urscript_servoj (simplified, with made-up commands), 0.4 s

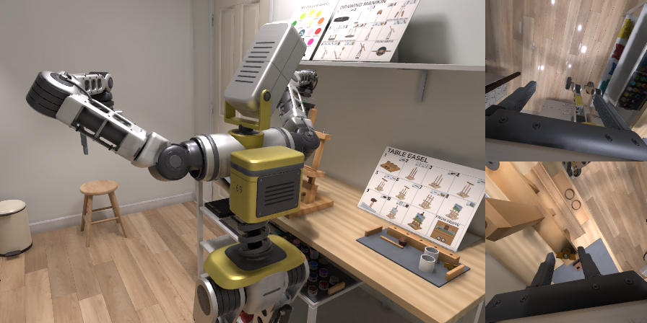R joints 130 15 110 54 -133 -102 -40, 417 -524 349, 0 21 -98, 37 91 20, 44. L joints -20 126 35 105 125 -90 32, 382 315 329, 0 0 -100, 0 -100 0, 110. Torso joints 466. Base. Camera -727 494 612, 81 -51 -29, -53 -85 3
right: servoj([2.2613, 0.2679, 1.9286, 0.9410, -2.3155, -1.7763, -0.6990])
right: rq_move(153)
left: servoj([-0.3519, 2.2065, 0.6031, 1.8350, 2.1837, -1.5639, 0.5661])
left: rq_move(0)
set_torso([0.466])
set_base([0.000, 0.000, 0.0000])

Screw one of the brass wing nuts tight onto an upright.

right: servoj([2.3328, 0.2931, 2.0549, 0.9438, -2.4569, -1.7219, -1.3806])
right: rq_move(246)
left: servoj([-0.3500, 2.2068, 0.6039, 1.8339, 2.1852, -1.5665, 0.5656])
set_torso([0.465])
